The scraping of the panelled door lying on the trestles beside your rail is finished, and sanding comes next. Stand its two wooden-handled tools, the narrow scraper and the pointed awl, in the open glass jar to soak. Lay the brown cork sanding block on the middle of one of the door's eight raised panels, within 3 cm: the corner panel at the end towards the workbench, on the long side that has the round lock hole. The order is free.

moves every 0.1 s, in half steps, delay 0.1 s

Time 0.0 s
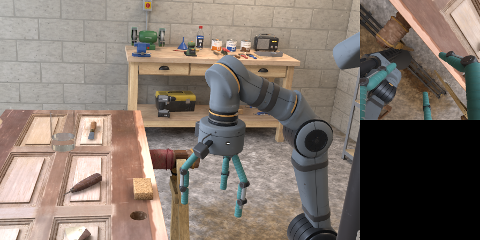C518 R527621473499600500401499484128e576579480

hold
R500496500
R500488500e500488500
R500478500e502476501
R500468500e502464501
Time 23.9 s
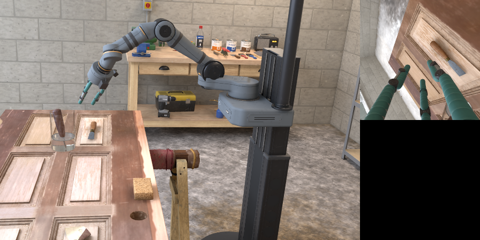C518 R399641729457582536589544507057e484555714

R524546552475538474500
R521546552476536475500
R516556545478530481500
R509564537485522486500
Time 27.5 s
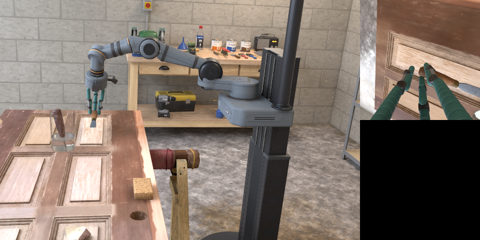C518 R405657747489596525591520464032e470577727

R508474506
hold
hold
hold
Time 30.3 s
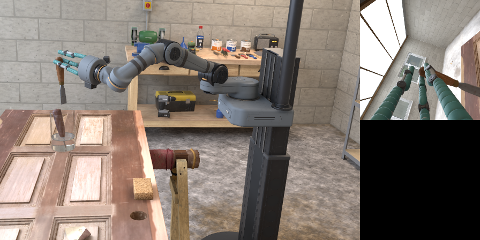C518 R387582667416487552540549577032e491571665

hold
hold
hold
hold
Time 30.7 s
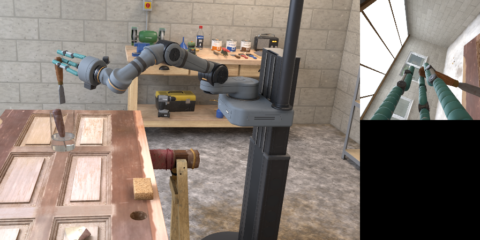C518 R387582667415486551539549578032e491571665

R510516511495500502500
R518536522489498504500
R516558517
R510574507
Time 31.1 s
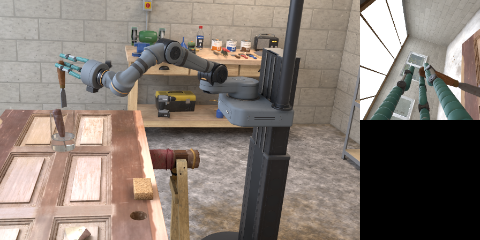C518 R389589670415487551537553576032e491570667

R505586494500502500500
R505588489
R508584493
R508582497
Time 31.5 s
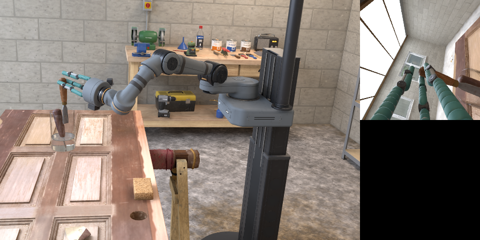C518 R391607669415487551538553576032e489582662

R506578496
R504574495
R504558495
R504542497
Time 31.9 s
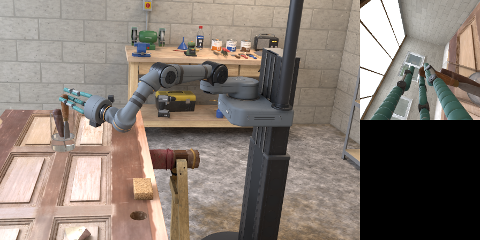C518 R392623668415487551538553576032e488594660

R503532499
R503526499
R501518498
R501508498500500500511
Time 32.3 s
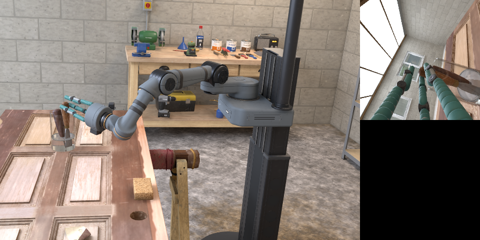C518 R392629667415487551538553576032e488599659

hold
hold
hold
hold
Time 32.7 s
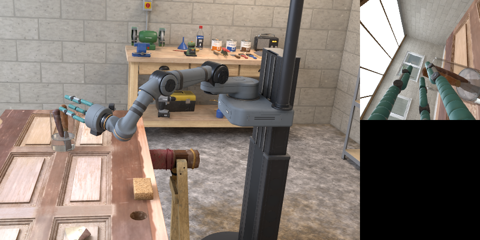C518 R392629667415487551538553576044e488600659

hold
hold
R516474490
R535448479498500499500
